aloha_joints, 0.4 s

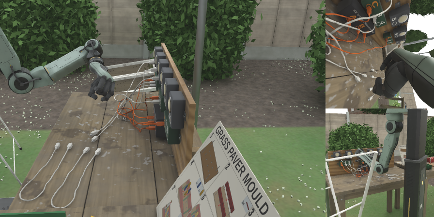R joints 12 14 102 -60 -111 27, 451 -263 142, -54 -24 -81, 25 -96 12, 15, tips 22 32 129, 23 81 130, 8 53 90, -13 48 80. Torso joints 659. Base. Camera -85 -1376 613, 58 72 -38, 79 -62 3
[0.205, 0.242, 1.788, -1.047, -1.939, 0.477, 0.13, 0.022, 0.032, 0.129, 0.023, 0.081, 0.130, 0.008, 0.053, 0.090, -0.013, 0.048, 0.080, 0.659, 0.000, 0.000, 0.000]

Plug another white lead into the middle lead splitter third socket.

[0.271, 0.303, 1.518, -1.066, -1.947, 0.399, 0.14, 0.022, 0.032, 0.129, 0.023, 0.081, 0.130, 0.008, 0.053, 0.089, -0.013, 0.048, 0.080, 0.659, 0.000, 0.000, 0.000]
